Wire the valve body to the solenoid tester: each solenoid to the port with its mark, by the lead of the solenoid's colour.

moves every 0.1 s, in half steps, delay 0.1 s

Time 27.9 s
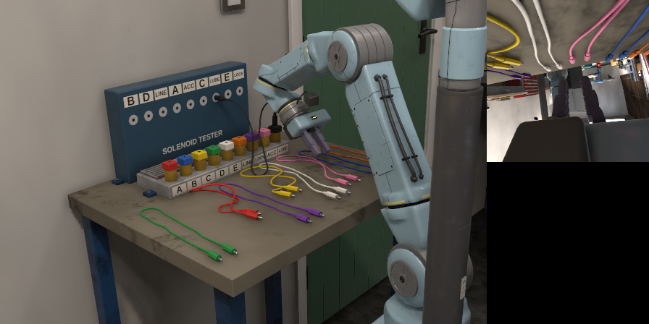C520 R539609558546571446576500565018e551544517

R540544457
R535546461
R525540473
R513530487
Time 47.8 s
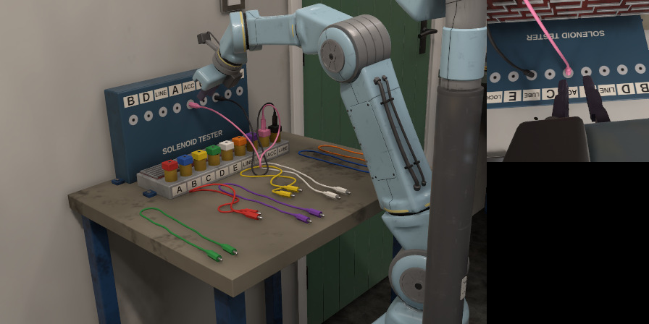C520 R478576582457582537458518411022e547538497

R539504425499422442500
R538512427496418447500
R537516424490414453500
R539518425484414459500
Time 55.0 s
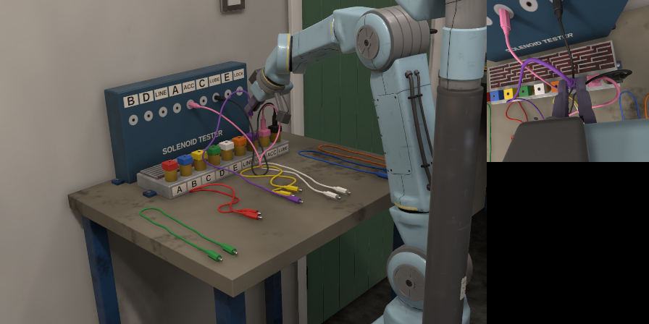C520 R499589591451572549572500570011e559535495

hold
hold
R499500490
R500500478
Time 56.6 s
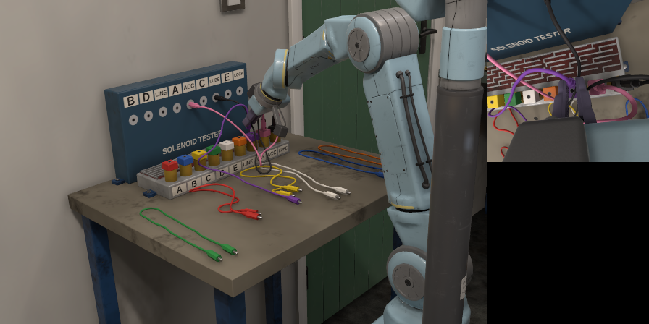C520 R497597596451572549571500570011e556537501

R500498512
R506498487
R510496470
R509498468
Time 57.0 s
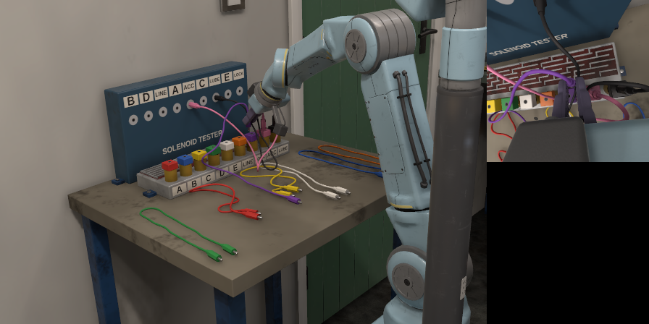C520 R498597595451572550571500570011e557537500

R506498476
R505500484
hold
hold
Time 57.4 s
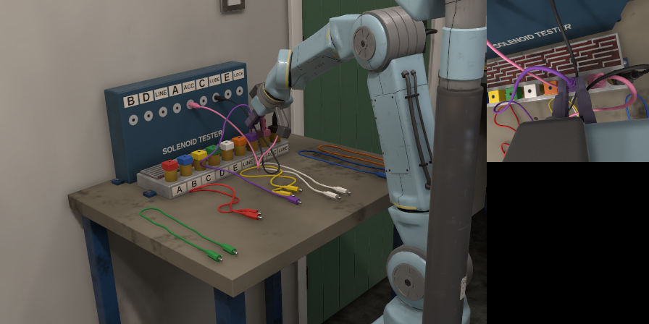C520 R499597591451572550571500570011e559536497

R500500500
hold
hold
R499500502
R498502506
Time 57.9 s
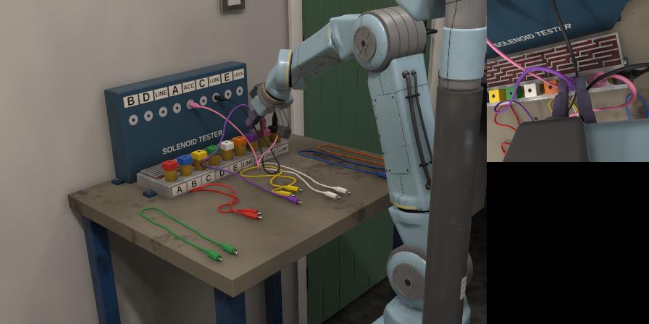C520 R499597591451572550571500570011e558536497

R494504517
R492504528
R490502534
R490500530
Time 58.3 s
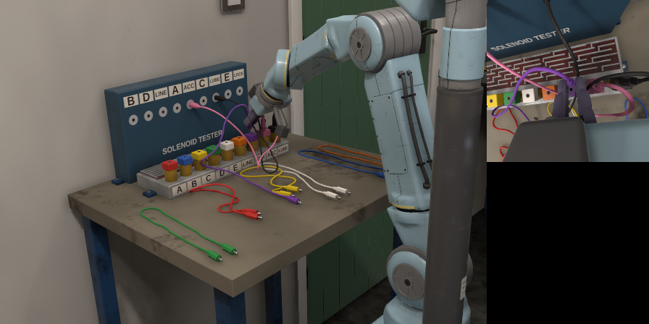C520 R498598596451572549571500570011e556537501

R496498509
R503498488
R510496470
R510498466
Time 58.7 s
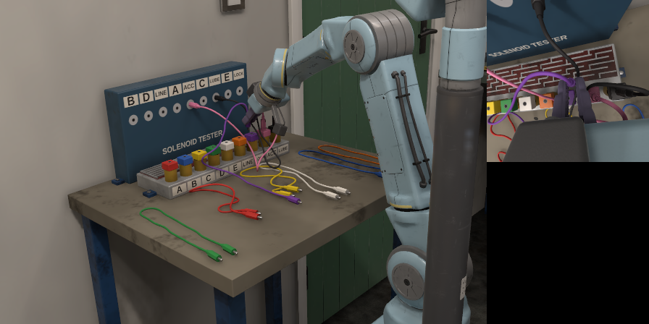C520 R498597596451572550571500570011e557537500

R509498475
R505498484
hold
hold
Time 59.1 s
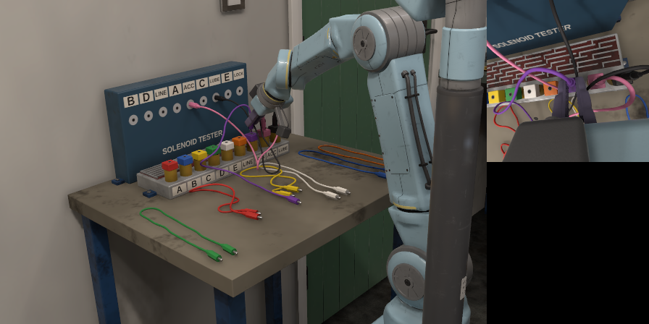C520 R499596591451572550571500570011e559536497

R500502500
hold
hold
hold
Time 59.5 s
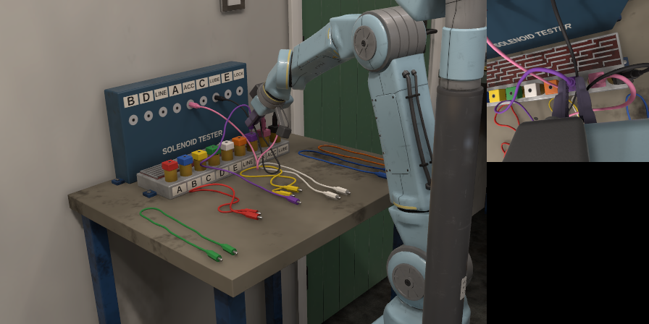C520 R499597591451572550571500570011e559536497

R500506500
R500512500
R500516500
R499518502
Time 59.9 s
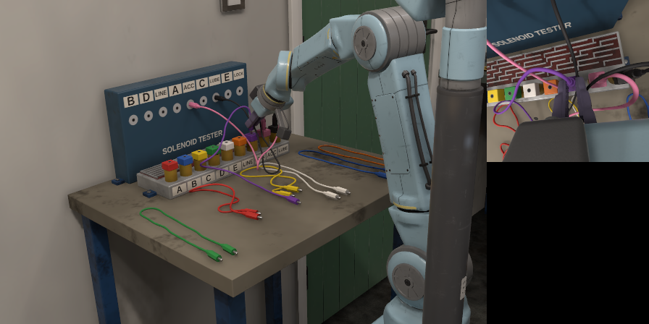C520 R499598591451571550571500570011e559536497

R499522502
R499526502
R499528502
hold
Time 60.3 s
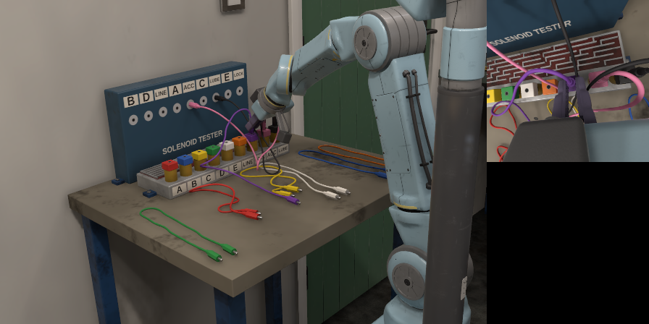C520 R499600591450570551571500570011e559536497

R499516502
R499512502
R499506502
R499504502
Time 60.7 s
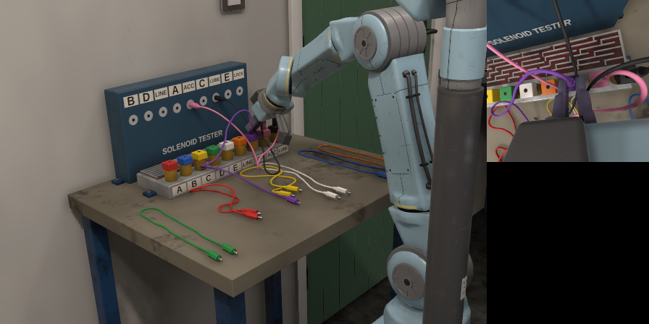C520 R499600591451571550571500570011e559536497

R499502502
hold
hold
R501502503498500499510
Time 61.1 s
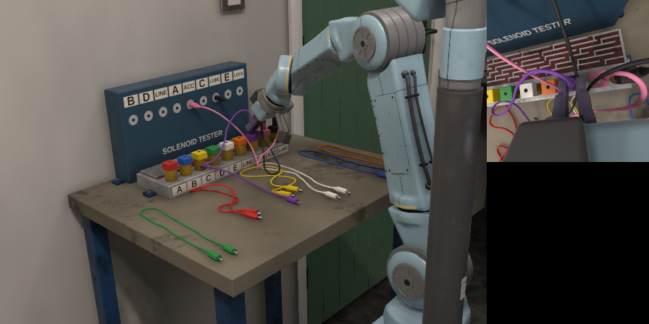C520 R499600591451572550571500570011e558536497

hold
hold
hold
hold
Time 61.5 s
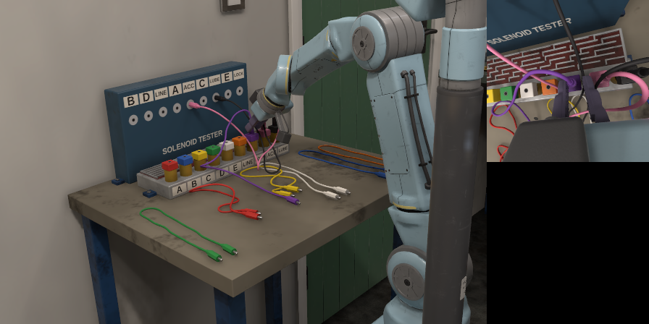C520 R499600591451572549571500570021e558536498

hold
R502500501
R504498498
R512486489
R519472474498500496500
R524468451486500489500
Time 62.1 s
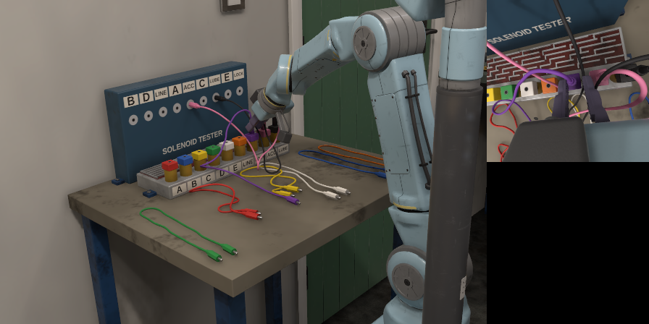C520 R500598589451572549571500570021e560535494

R525474435472500477500
R523492431462502466500
R515510433455502459500
R510518433450502456500e459508516
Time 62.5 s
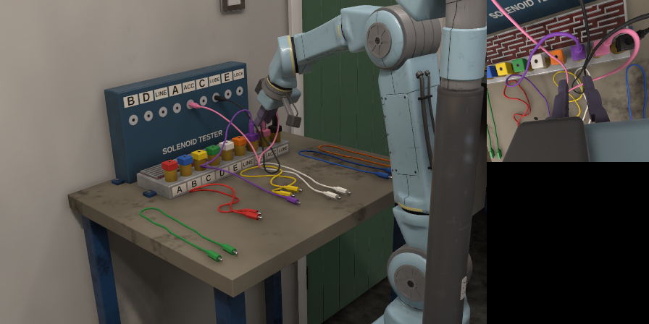C520 R505594576467589532572502569021e561534491

R508520432450502456500
R506522428448502455500
R507522431449502453500
R506522428446502451500
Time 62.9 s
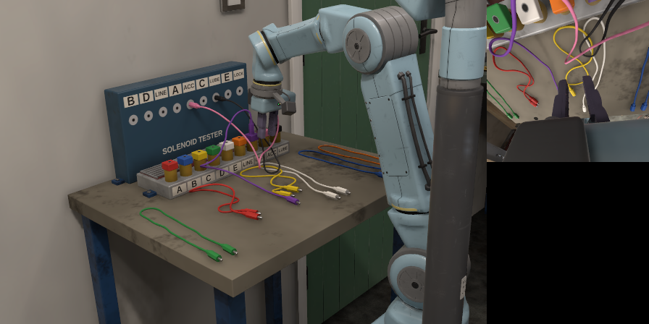C520 R507599561498600496575504566021e550537496

R505522429446502451500
R506522428449502450500
R507524426449502450500
R508522436455500459500
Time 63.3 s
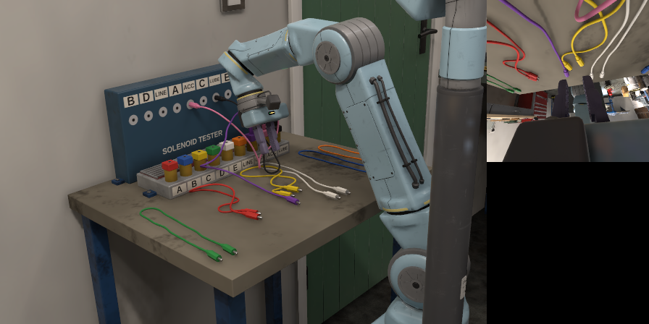C520 R508603545532586460577501563021e539543503

R507518459473500475500
R506514476487500487500
R502508489
R499504497
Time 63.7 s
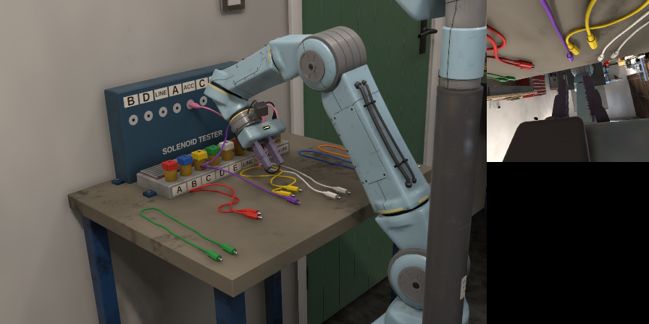C520 R510607538544571446578500563021e536545505

hold
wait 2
R502504497498500499497
R508510491
R518526476
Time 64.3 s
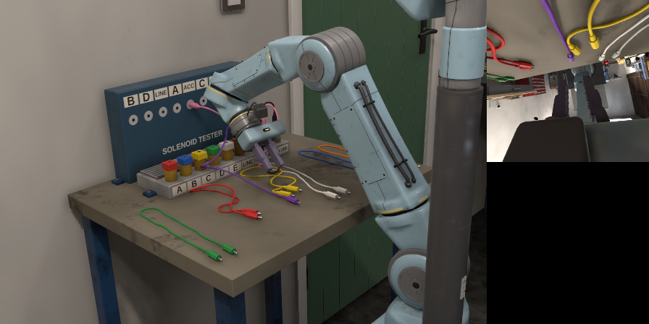C520 R510607537545570445578500563018e536545505

R529540462
R532546459502502501500
R529544466
R520540477
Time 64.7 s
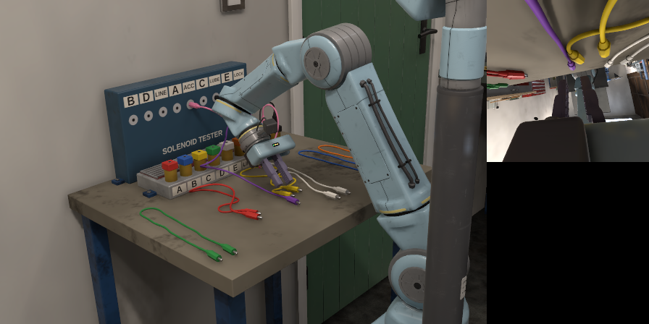C520 R516616529544571445578500562018e538542501

R512530489
R507518497
R503506499
hold
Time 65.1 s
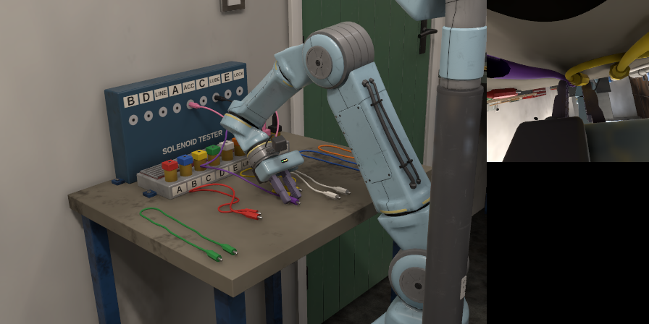C520 R518621527544571445578500562018e538542501

hold
hold
R500502500500500500491
R500502500500500500491
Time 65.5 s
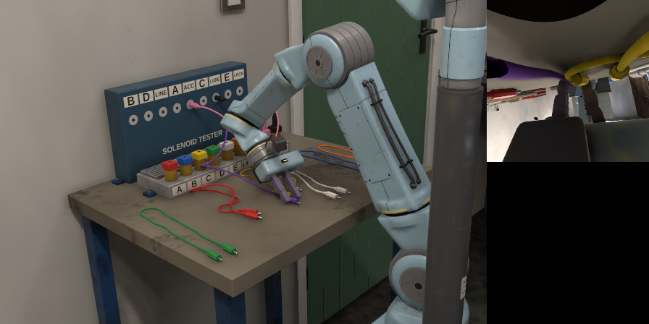C520 R518621527544571445578500562018e538542501

R500502500500500500483
hold
hold
hold
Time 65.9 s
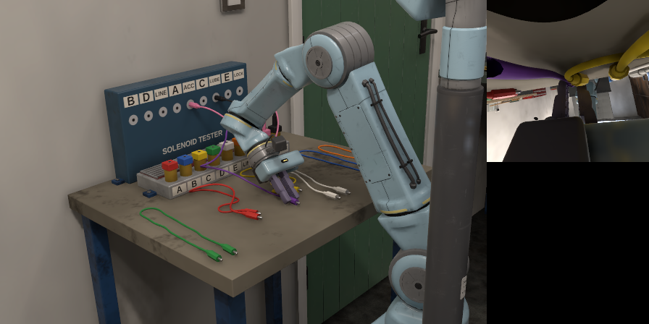C520 R518621527544571445578500562012e538542501

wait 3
R500496500
R501482503
R503464507504504500500
R506448520516520498500
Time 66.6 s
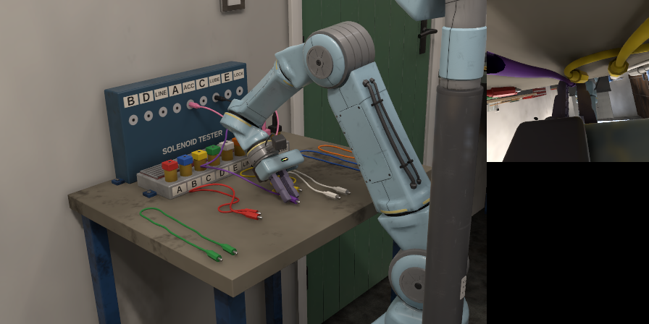C520 R518619527544571445579500562011e540541499

R511434538527536496500
R517430559539554494500
R522430576552568493500
R525428587556578494500
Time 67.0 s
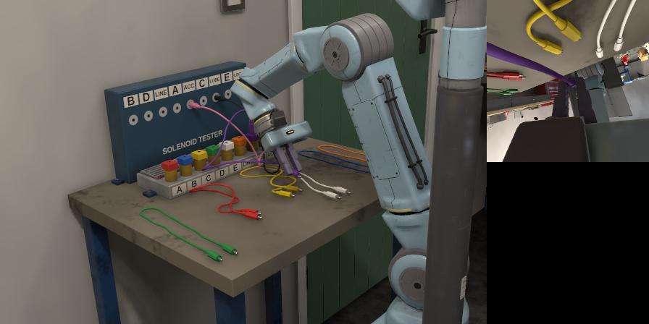C520 R521604537530583452594485531011e549537496

R522430591555582495500
R516432596549586501500
R510434602542588508500
R503438606536590514500
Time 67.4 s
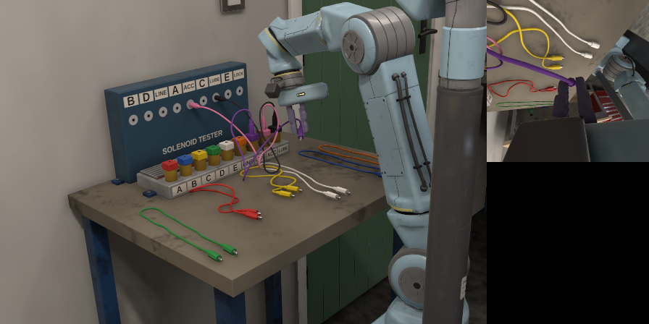C520 R526589558508597476592484463011e554536495

R499440609535594520500e484510521
R494444608529592526500e479512525
R485450607525592531500
R479462603518590535500
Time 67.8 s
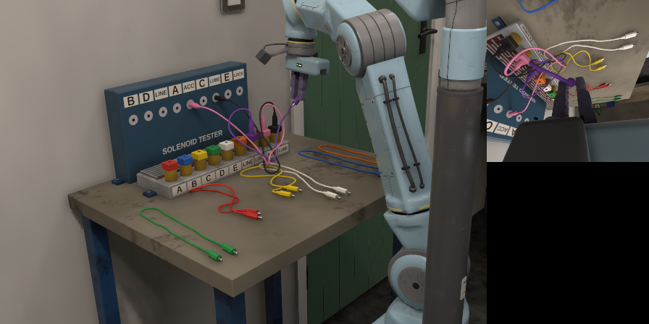C520 R526576581484599503547510412011e550538502

R469472599512592544500
R460484598508588550500
R453494591506584556500
R445512581501578558500
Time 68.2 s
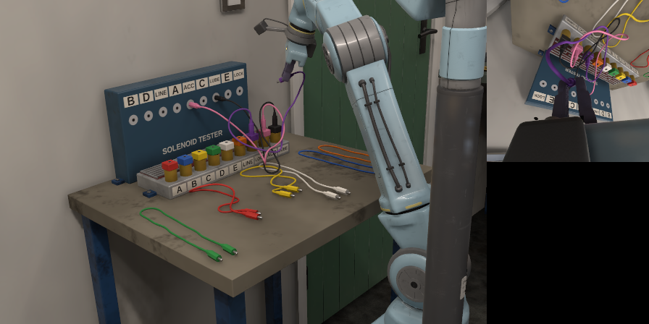C520 R520570602463589529478522405011e544542508

R437530571498570558500
R439546561497552546500
R447554549498534532500
R457556541499518516500
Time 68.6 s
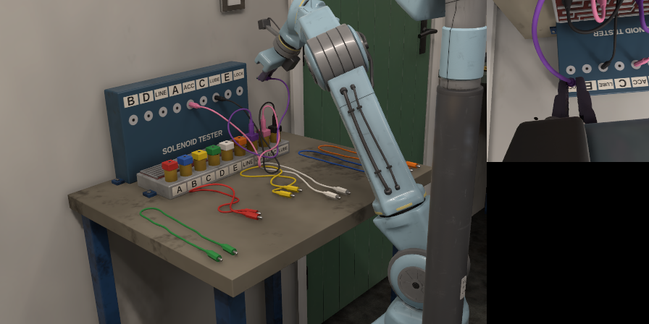C520 R508576617451572548433504426011e536547512

R465548532500506507500
R473532523
R484516514500500500500
R491504506
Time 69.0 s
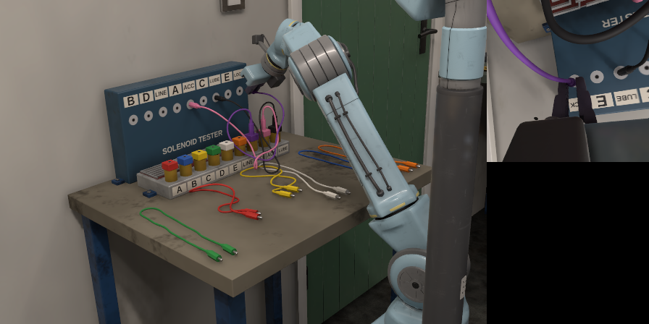C520 R501585624450570551429500430011e532551516

hold
hold
hold
hold
R493502503
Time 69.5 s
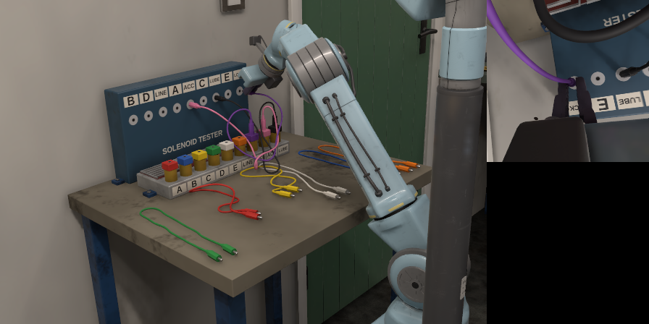C520 R500585624450570551429500430011e531552517

R490504505
R490504508
R492500509
R491498511
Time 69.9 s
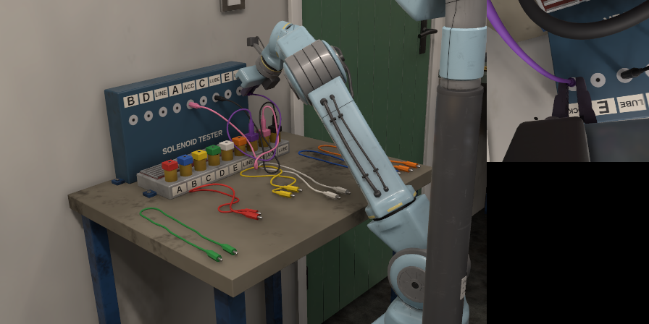C520 R498585626450570551429500430012e530553518

R488500511
R487500513
R486500515
R487500513
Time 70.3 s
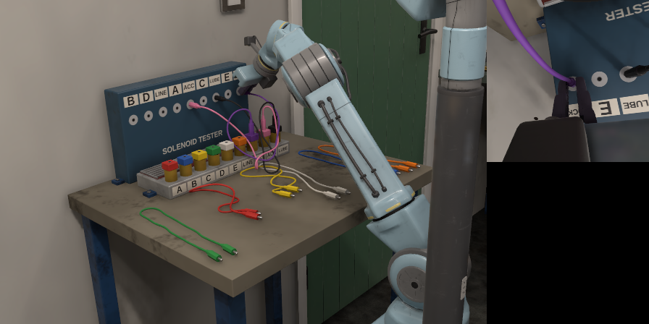C520 R497585627450571550429500430011e529555521

R487500513
R489500510
R494502506
R496502502
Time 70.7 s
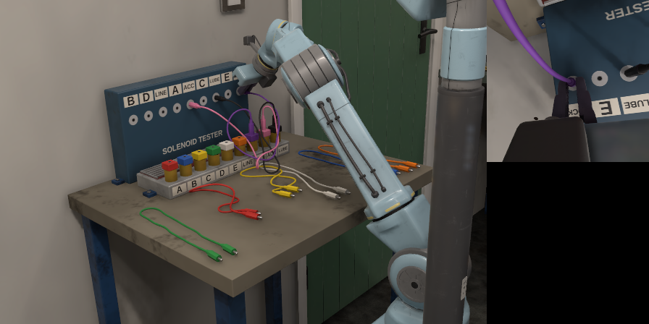C520 R497585627450571550429500430011e529555521

R500502500
hold
hold
R500500500500500500510
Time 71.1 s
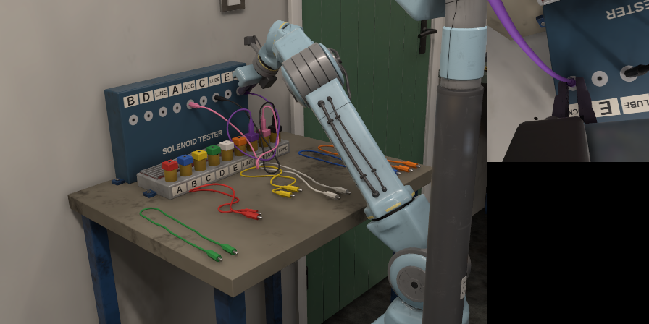C520 R497585627450570551429500430011e529555520

hold
hold
hold
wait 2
R501500498
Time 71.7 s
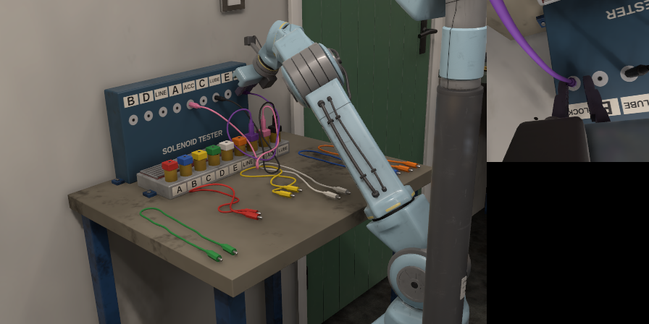C520 R497585627450570551429500430022e529555520

R504496498
R514484490
R526472479499496497500
R541464467501486487500
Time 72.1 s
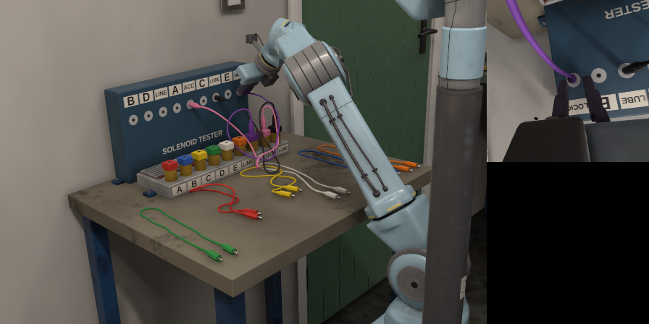C520 R501581624450571550430501428022e531552518

R555462459502472475500
R565472454503454459500
R568490454504438446500
R569502456505426441500
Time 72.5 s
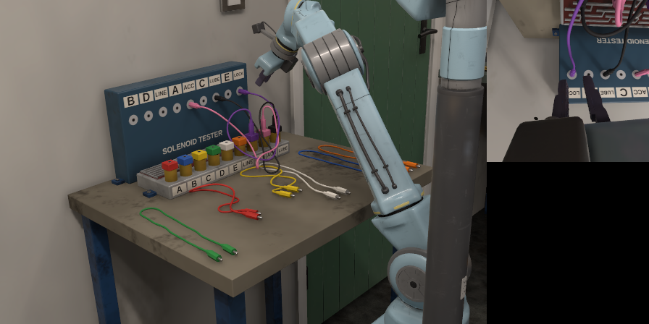C520 R513576615458583537459519411022e540547516

R572504456501422443500
R569510456496420447500
R566514457490418453500
R567518460486418460500
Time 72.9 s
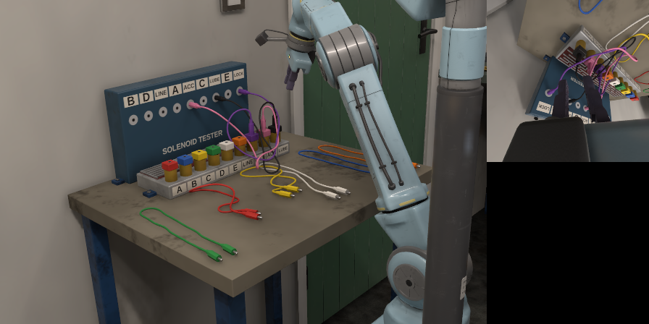C520 R528578605478596515523521405022e546546518

R565520461483418463500
R561522461480420468500
R561528461474420474500
R564530460471422479500
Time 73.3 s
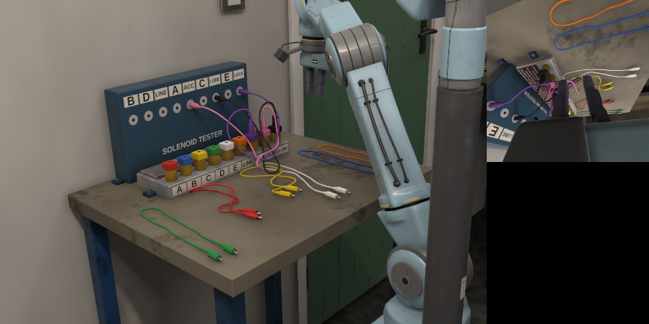C520 R541583596499600493576496435022e550546520

R564532460468422484500e508502505
R562534459464420486500
R565542459457418489500
R568544458452420493500
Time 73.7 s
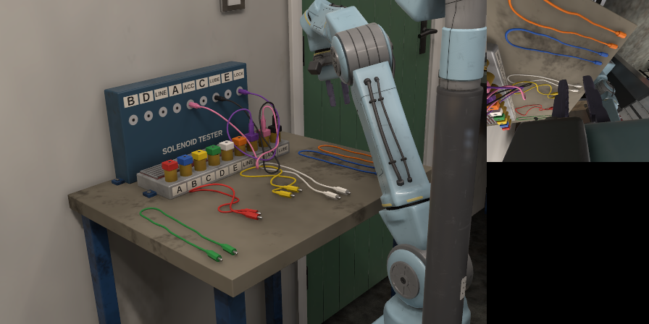C520 R555590587519594472597478492022e553546521

R570550457443420499500
R568552458440424504500
R563552462445434505500
R554546464455446504500
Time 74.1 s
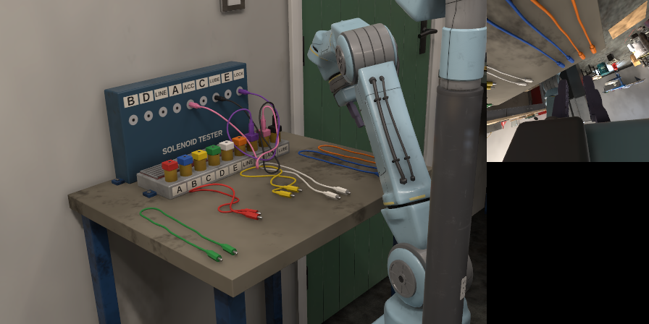C520 R570601578540578451585490552022e555546523

R539534473470462502500
R523520484484482502500
R511512490493492500500
hold
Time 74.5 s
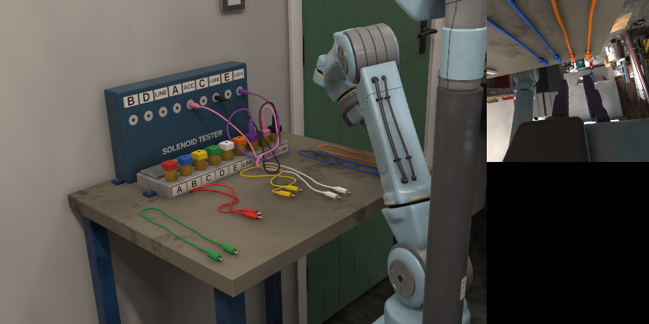C520 R576607574548571448573500568022e556546523

hold
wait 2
R504504498500500500497
R510510492
R522524476500498500500
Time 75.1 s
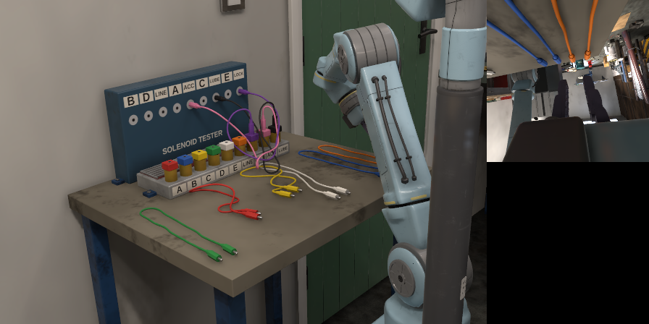C520 R576607573548570448573500568019e556546522

R534538462
R538546460502496501500
R534548465
R524540477
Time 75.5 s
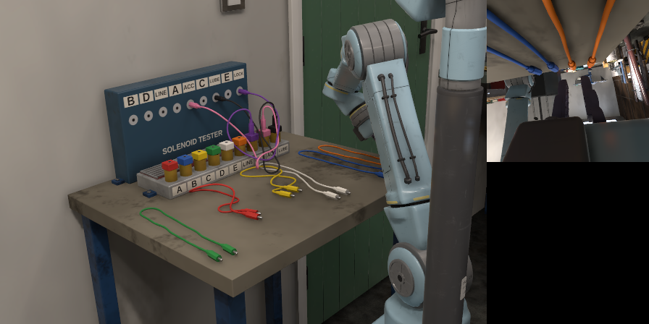C520 R583616566549571449572500570019e559543519

R515530488
R507518497
hold
hold
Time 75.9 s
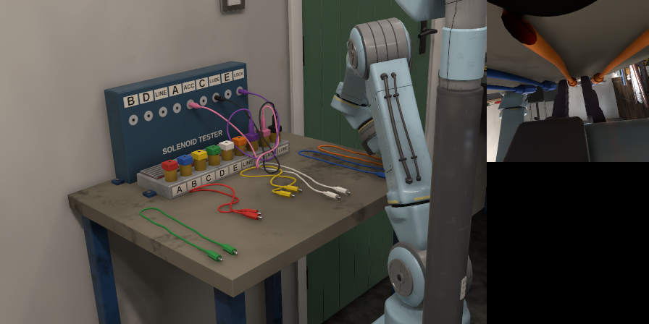C520 R586621563549571450572500570018e560543519

R500504500500500500482
hold
hold
hold
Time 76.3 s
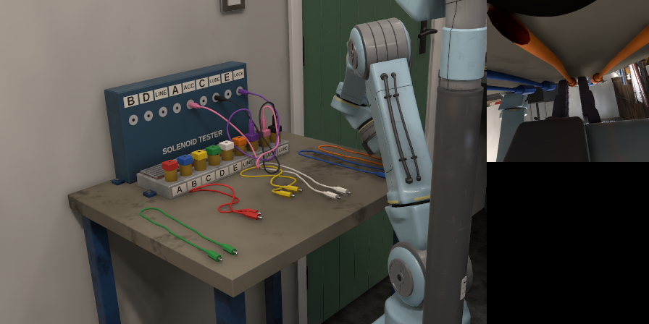C520 R586621564549571450572499570012e560543519

hold
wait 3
R499502497
R499498497
R497484498
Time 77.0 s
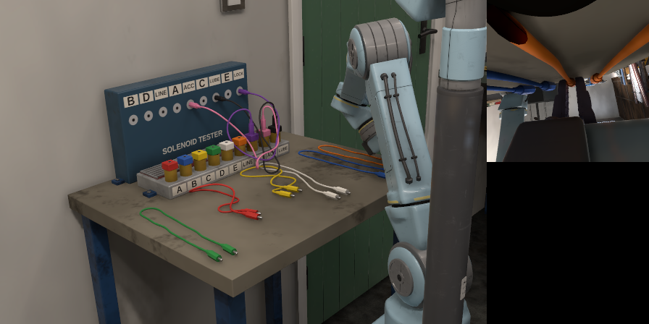C520 R586621564549571450571500570011e560543519

R494466498504504500500
R477450492518516505500
R458440484534530510500
R436440478549544513500
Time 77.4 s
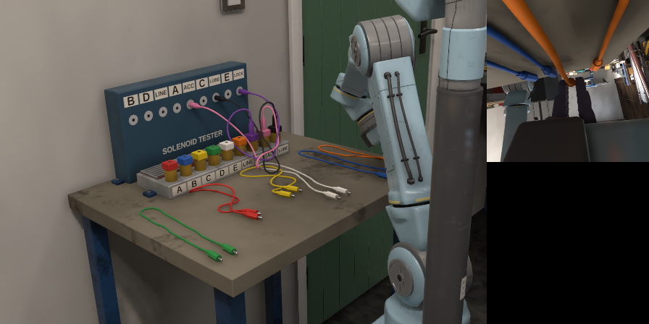C520 R582613562544577453577495564011e562539510

R423446476558556516500
R411448478556562520500
R407450482550564523500
R405454489544560524500
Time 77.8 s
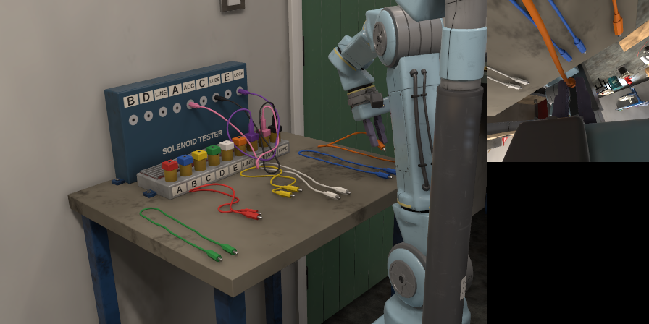C520 R565601558518595476597487523011e569533490

R403454492539562528500
R404454497535560530500
R391452510533558533500
R382450521533552541500
